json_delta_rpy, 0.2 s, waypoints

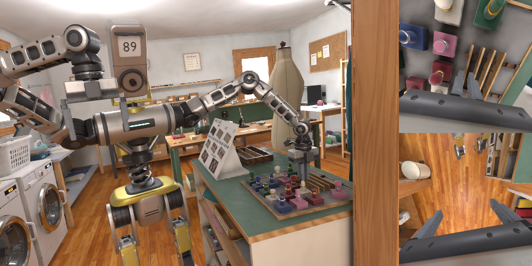R 378 -141 385, 0 0 -100, 0 100 0, 110. L 325 596 48, 0 0 -100, 24 97 0, 11. Base. Camera 991 -157 447, -90 41 -17, 43 90 -12

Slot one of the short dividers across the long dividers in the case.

{"right": {"position": {"x": -0.1, "y": -0.2, "z": 0.0}}, "left": {"position": {"x": 0.0, "y": 0.0, "z": -15.0}, "rotation": {"roll": 0.1, "pitch": -0.2, "yaw": 0.0}}}
